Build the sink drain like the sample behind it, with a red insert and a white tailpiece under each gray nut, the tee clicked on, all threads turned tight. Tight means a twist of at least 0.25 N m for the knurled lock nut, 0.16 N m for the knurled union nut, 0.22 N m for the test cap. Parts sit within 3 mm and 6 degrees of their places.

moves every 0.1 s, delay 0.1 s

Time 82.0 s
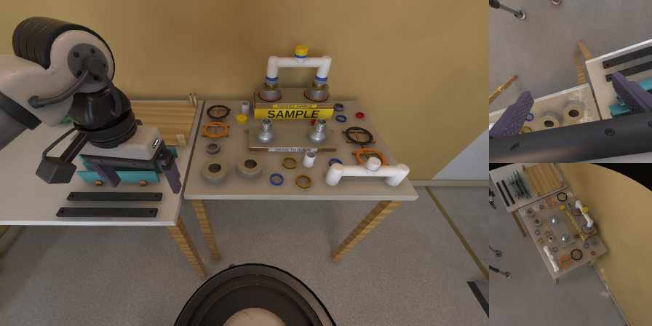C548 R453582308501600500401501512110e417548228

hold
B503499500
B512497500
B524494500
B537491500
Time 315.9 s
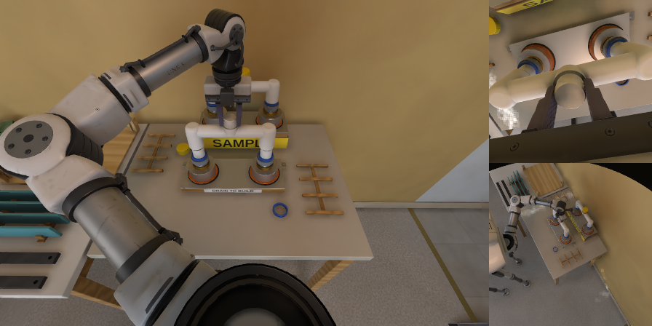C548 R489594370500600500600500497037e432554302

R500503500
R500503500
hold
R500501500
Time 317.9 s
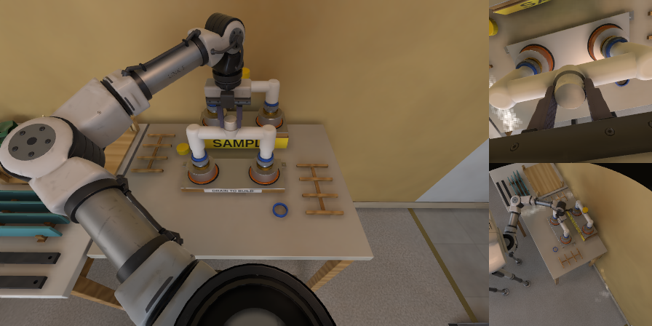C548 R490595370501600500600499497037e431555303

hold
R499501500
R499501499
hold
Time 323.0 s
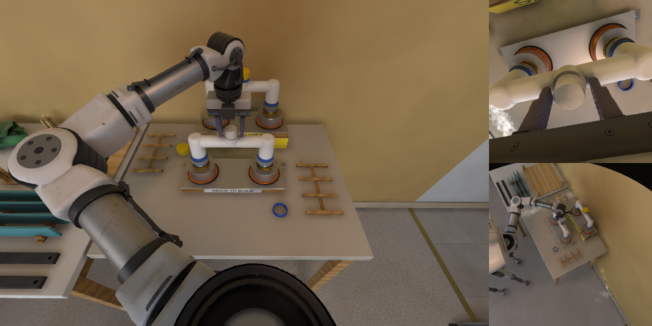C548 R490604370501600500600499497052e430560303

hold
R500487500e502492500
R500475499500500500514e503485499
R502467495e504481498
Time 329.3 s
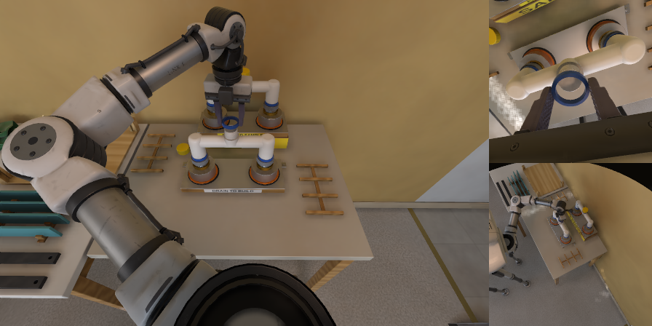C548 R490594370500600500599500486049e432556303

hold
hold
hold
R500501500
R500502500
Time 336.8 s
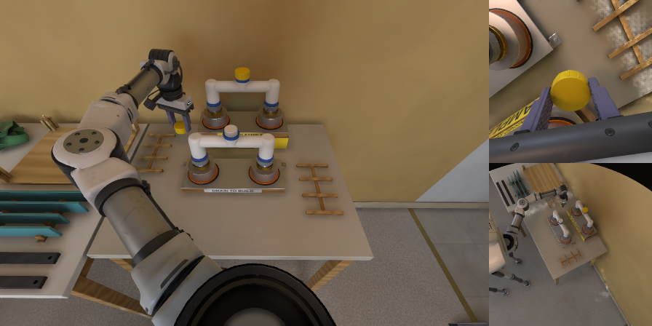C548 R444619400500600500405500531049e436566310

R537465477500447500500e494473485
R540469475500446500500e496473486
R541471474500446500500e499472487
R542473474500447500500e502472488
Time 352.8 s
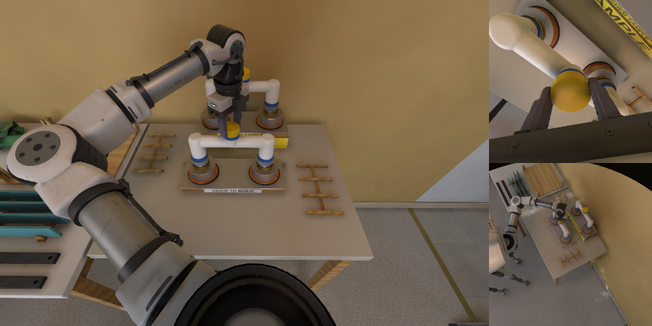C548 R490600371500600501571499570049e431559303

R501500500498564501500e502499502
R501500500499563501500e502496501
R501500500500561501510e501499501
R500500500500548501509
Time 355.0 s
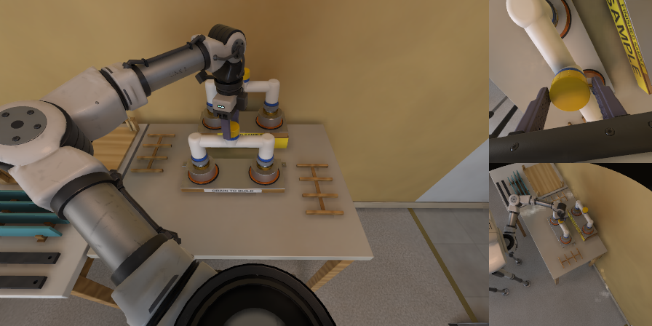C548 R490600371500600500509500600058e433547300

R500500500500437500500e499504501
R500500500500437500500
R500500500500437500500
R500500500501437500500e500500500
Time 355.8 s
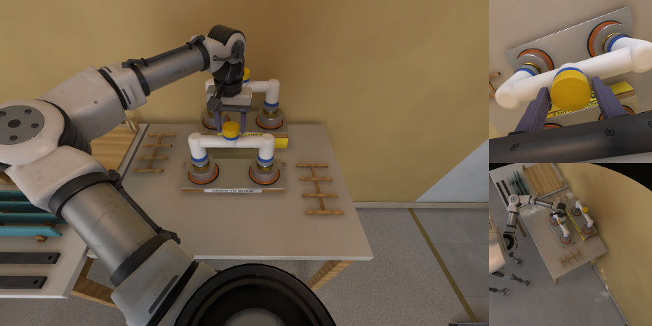C548 R490601371500600500400500499058e432547300

R500500500500440500486e500500500
R500500500500453500500
R500500500500473500500
R500500500500507500500
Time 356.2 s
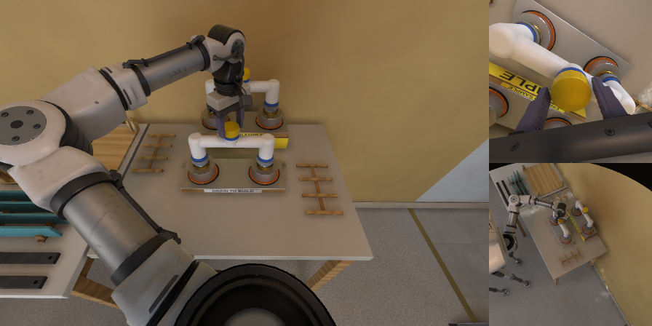C548 R490601371500600500431500427054e433547300

R501500500500538500500
R501500500500554500500e497515504
R501500500500558500495
R501500500500559500500e498513503
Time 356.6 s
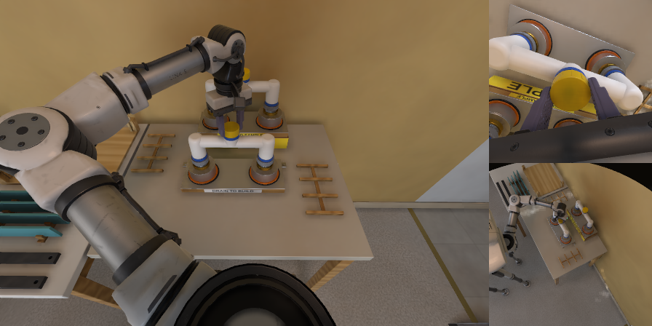C548 R490601371500600500410500455049e432551301

R501500500499559500500
R500500500499558500500e499512504
R500500500499558500500
R500500500499558500500e500511504
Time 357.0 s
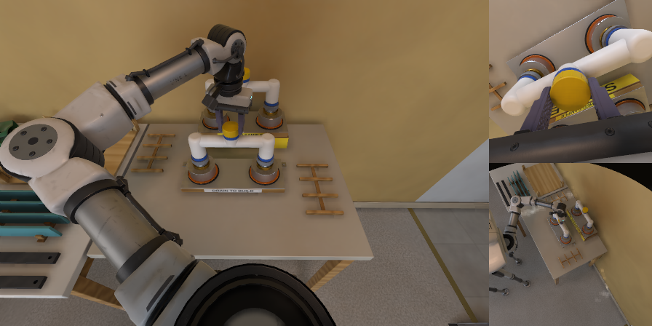C548 R490601371500600500406500535049e431556303

R500500500499558500500e500507502
R500500500499558500500e501495499
R500500500499558500500e501497500
R500500500499557500500
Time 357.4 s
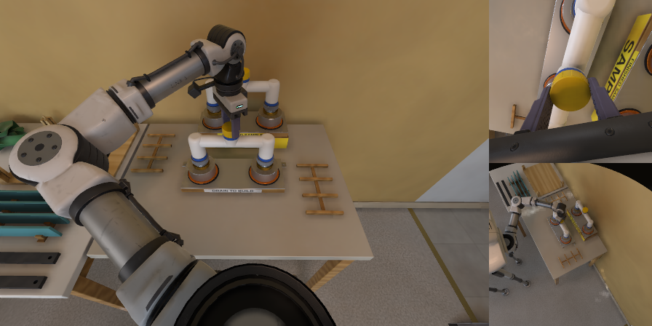C548 R490600371500600501462499592049e431559303

R500500500499557500500e501501502
R500500500499558500500e502492500
R500500500499558501500
R500500500499557501500e501505503
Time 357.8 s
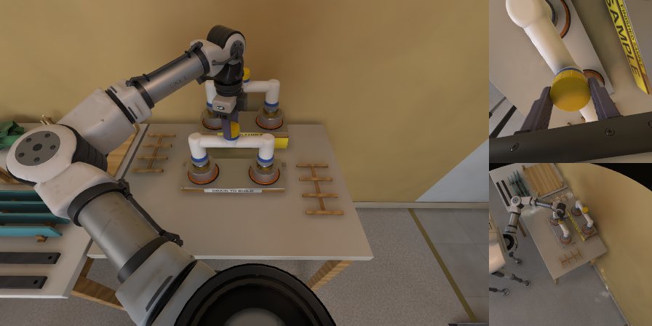C548 R490601371500600501540499591049e431558303

R500500500499556501500e502496501
R500500500499551501500e502492500
R500500501499543501500
R500500501499534501500
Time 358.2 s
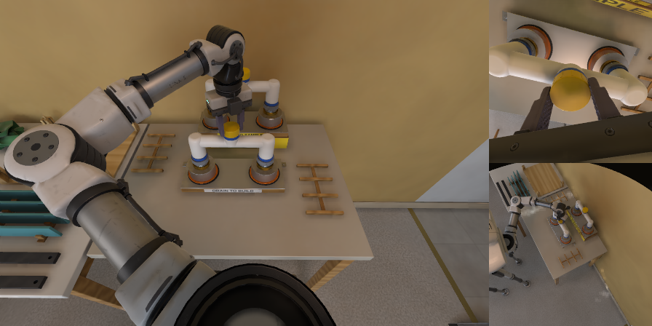C548 R490601371501600501593499537049e430558303

R500500501499527501500e502502503
R500500500500517501500
R500500500500509501500
hold
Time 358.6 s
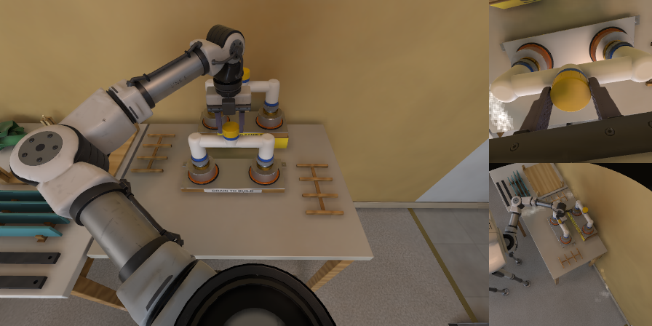C548 R490601371500600500600500502049e431559303

hold
R501500500500502500510
R500500500500502500509
hold
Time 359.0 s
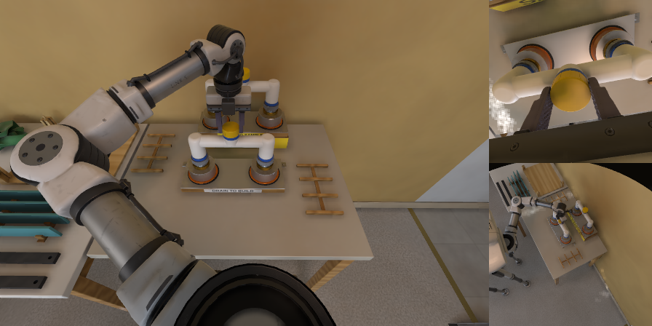C548 R490601371500600500600500500049e431560304

hold
hold
hold
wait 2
R500489500500500500532
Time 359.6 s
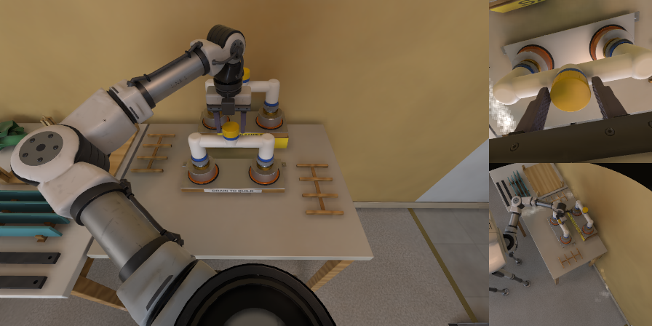C548 R490601371500600500600500498058e431560304

R500478499e503486499
R501465497e506467494
R501460493e506464491
R502463482e501473487
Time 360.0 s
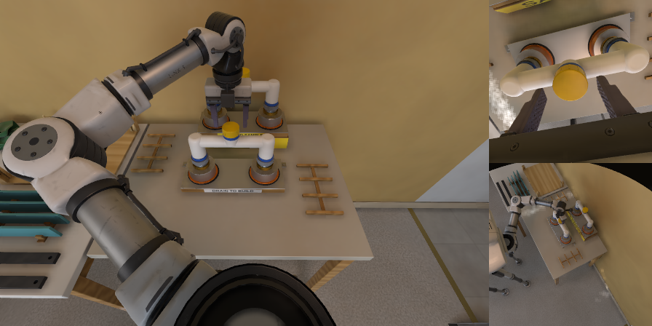C548 R490593370500600500600500498078e432554303

R502473471e494485483
R503483461e488492478
R503490458e487494476
R503495464
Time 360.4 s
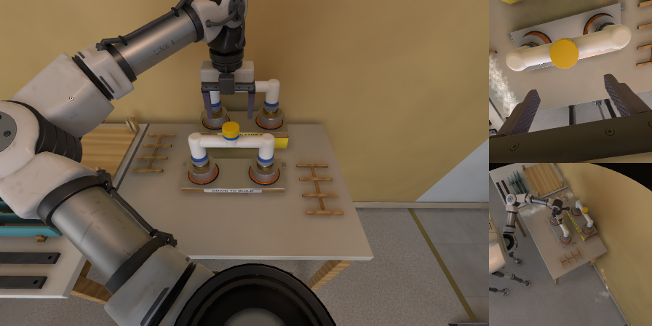C548 R491581360500600500600500498090e430545296

R502498475500500500500
R502499487
R501500495
hold
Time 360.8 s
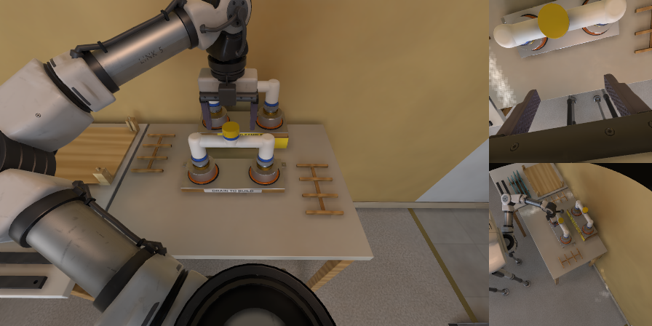C548 R492579348500600501600500498090e427545289

hold
hold
hold
hold
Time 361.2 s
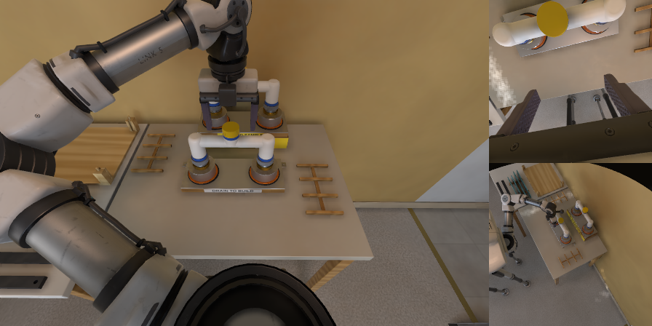C548 R492579348500600500600500498090e427545289

hold
hold
hold
hold
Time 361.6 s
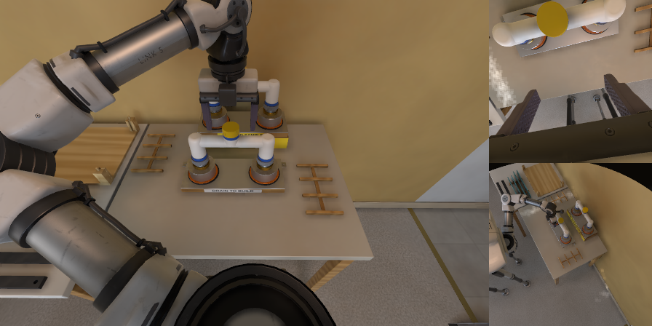C548 R492579348500600500600500498090e427545289

done
